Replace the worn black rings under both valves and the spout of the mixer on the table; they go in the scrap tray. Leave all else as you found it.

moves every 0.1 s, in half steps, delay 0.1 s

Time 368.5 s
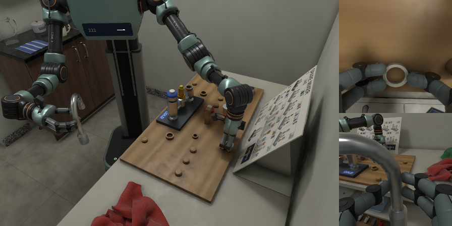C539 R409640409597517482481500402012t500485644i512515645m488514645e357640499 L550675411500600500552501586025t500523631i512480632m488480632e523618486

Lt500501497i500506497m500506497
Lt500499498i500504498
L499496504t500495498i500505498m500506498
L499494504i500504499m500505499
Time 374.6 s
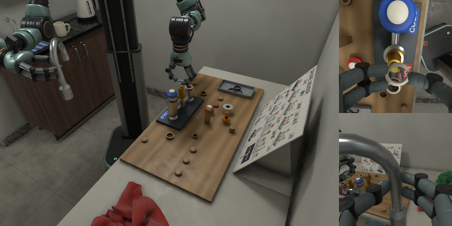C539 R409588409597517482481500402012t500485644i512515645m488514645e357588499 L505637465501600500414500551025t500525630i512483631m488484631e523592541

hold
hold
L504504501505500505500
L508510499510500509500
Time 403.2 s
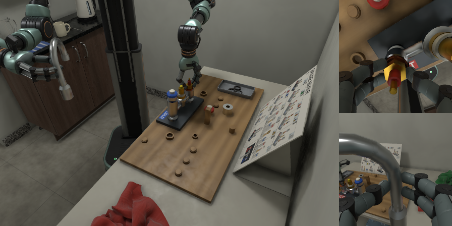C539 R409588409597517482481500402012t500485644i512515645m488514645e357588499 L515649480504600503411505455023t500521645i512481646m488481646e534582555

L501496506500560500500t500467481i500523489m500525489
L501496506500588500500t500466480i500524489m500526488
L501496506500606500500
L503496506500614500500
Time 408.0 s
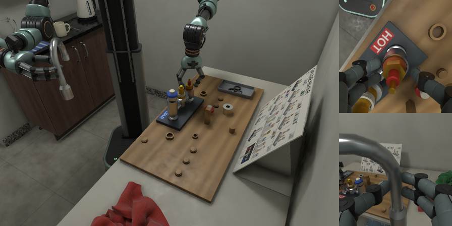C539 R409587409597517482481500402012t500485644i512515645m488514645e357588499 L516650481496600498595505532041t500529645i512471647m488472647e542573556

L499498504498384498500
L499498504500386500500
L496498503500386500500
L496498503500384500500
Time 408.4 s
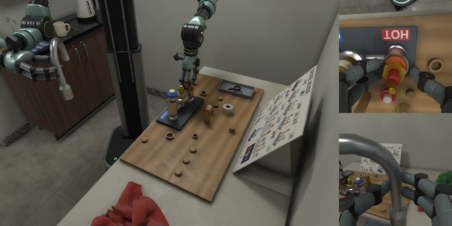C539 R409587409597517482481500402012t500485644i512515645m488514645e357588499 L516650481499600495550505587041t500529645i512471647m488472647e541574557

L496498503500380500500
L496496503500380500500
L498496502498380500500
L498498502498382500500
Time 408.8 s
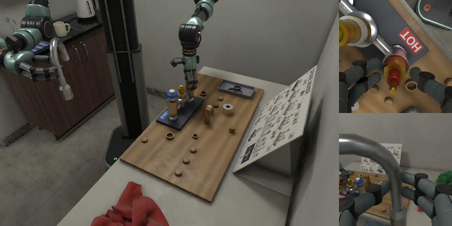C539 R409587409597517482481500402012t500485644i512515645m488514645e357588499 L515650481503600496458505590041t500529645i512471647m488472647e538577558

L498498500500382500500
L498498500500380500500
L498498500500382500500
L498498500500380500500
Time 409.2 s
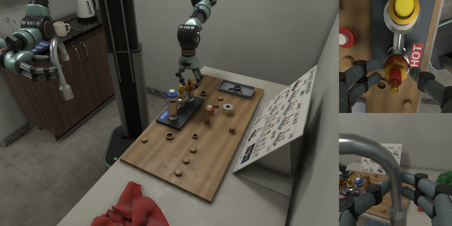C539 R409587409597517482481500402012t500485644i512515645m488514645e357588499 L515650481505600499407505538041t500529645i512471647m488472647e535580557

L500498502500388500500
L500498502500398500500
L500498502500424500500
L498498502500462498500
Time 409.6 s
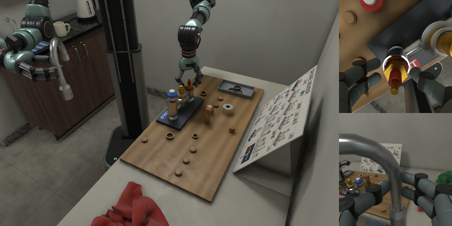C539 R409587409597517482481500402012t500485644i512515645m488514645e357588499 L515650480504600503409504458041t500529645i512471647m488472647e534581555

hold
L498496502500500500500
hold
hold
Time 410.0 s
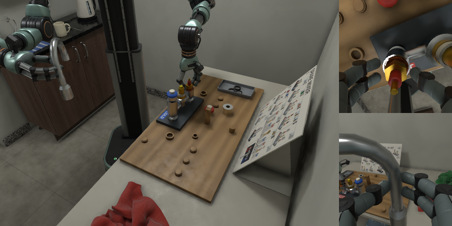C539 R409587409597517482481500402012t500485644i512515645m488514645e357588499 L515650480504600504418505443041t500529645i512471647m488472647e534582555

L498500502500484500500
L498500500500470500500
L498498500498478500500
L498498502
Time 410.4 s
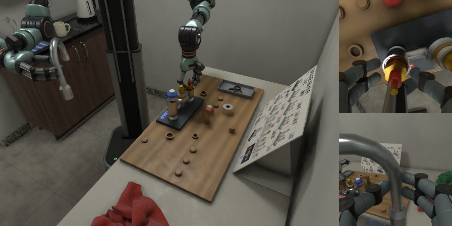C539 R409587409597517482481500402012t500485644i512515645m488514645e357588499 L515650480503600504424505435041t500529645i512471647m488472647e534582555

L499498504500498500500
hold
hold
L500498502500504500500t500496500i500504500m500504500
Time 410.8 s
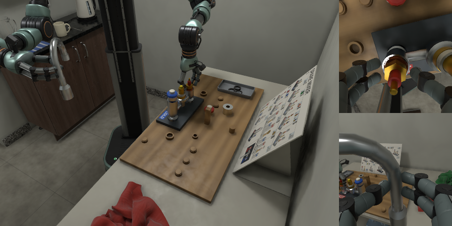C539 R409587409597517482481500402012t500485644i512515645m488514645e357588499 L515650480503600504427505432041t500529645i512471647m488472647e534581555

L500498502500506500500t500488500i500512500m500512500
L498498502500506500500t500491497i500507498m500507498
L498498502500506500500t500498500i500502500m500502500
L498498502500506498500t500499500i500503500m500501500
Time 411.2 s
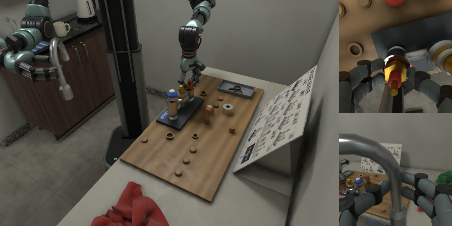C539 R409587409597517482481500402012t500485644i512515645m488514645e357588499 L515650480503600504424505435026t500522645i512479646m488479646e534582555

L498496502500510498500t500483495i500513497m500513497
L498496502500534500500t500469485i500525490m500525490
L499498504500564500500t500462478i500529486m500531486
L499498506500592500500t500468482i500522490m500526488
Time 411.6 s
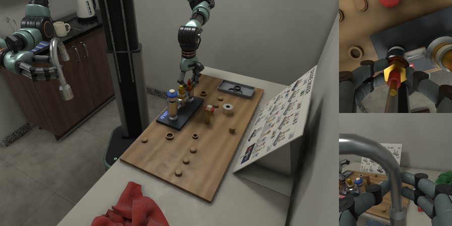C539 R409588409597517482481500402012t500485644i512515645m488514645e357588499 L515650480504600503414505449020t500520645i512483645m488481646e533582555

L499496506500612500500t500466480i500524489m500529487
L501496506500618500500t500467481i500523490
L501496506500622500500t500467482m500528487
L503496506500622500500
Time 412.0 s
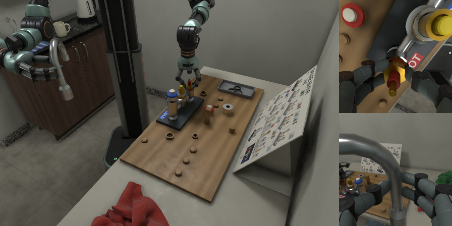C539 R409588409597517482481500402012t500485644i512515645m488514645e357588499 L515650480505600500401505515020t500519644i512484645m488481646e534581556

L503496506500624500500
L505496503500624500500
L505498503500620500500t500468483i500522491m500527488
L505496503500620500500
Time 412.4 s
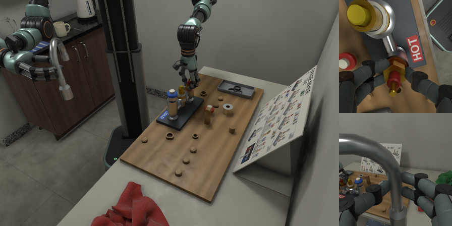C539 R409587409597517482481500402012t500485644i512515645m488514645e357588499 L515650480503600496449505586020t500519644i512484645m488481646e537578558

L504496501500618498500
L504498501500616498500
L504496499500616500500t500469484i500521491m500526489
L504496499500618500500
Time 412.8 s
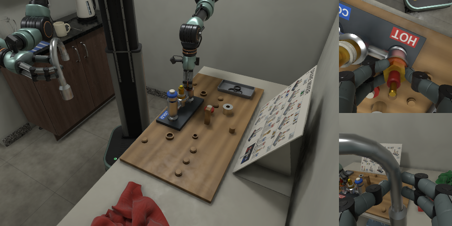C539 R409587409597517482481500402012t500485644i512515645m488514645e357588499 L515650481499600495541505591020t500519644i512484645m488481646e540574558

L504498497500618500500
L502498498500618500500
L502496498500618500500
L500496498498616498500
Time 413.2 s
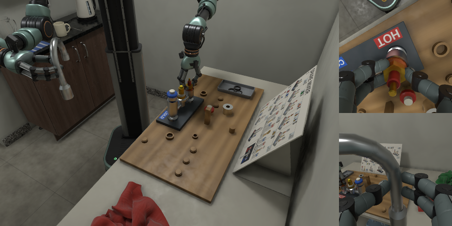C539 R409587410597517482481500402012t500485644i512515645m488514645e357588499 L516650481496600497592505539020t500519644i512484645m488481646e541574556

L500496498498616498500
L498496498500614500500t500470485i500520492
L498498498500618500500
L498498498500618500500
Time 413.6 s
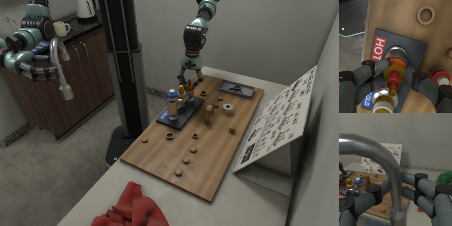C539 R409587409597517482481500402012t500485644i512515645m488514645e357588499 L516650481495600501591505458020t500519644i512484645m488481646e540576555

L496496499498618498500
L496498501498612498500t500472485i500519492m500525489
L496498501498604500500t500472486i500518493m500524490
L496498503500580500500t500471485i500519492m500525489
